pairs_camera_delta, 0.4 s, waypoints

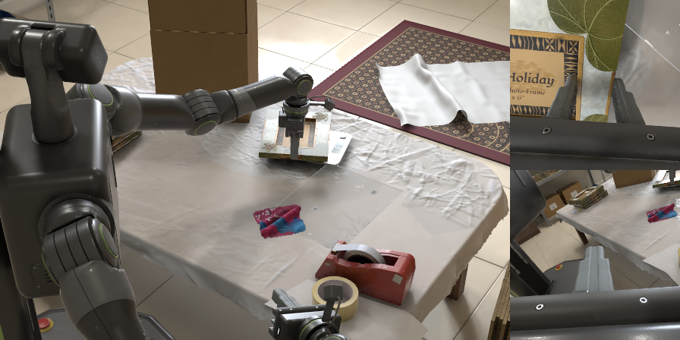R 44 226 1479, -42 -36 83, 89 1 46, 0. L 108 -54 2253, 0 83 56, -11 56 -82, 38. Camera 1287, -2 -82 -57

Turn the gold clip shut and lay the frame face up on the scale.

R: position x=+0 y=+0 z=+0 rotation rx=+0.1 ry=+0.0 rz=+0.0 | L: position x=+1 y=+13 z=+8 rotation rx=+0.4 ry=+0.0 rz=+0.0 grip=-10
